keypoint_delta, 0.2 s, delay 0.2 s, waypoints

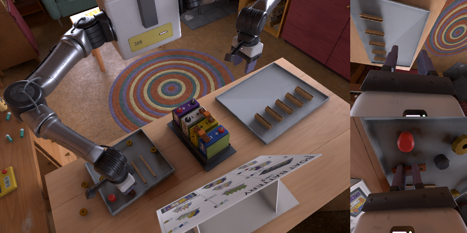R -247 778 303, 0 100 0, -72 0 70, 17. L 198 591 678, 0 100 0, -56 0 83, 47. Base. Camera 799, -8 79 61, 100 10 0

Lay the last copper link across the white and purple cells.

R501486500487500512512500488 L500500500499501499500501500 B499500500
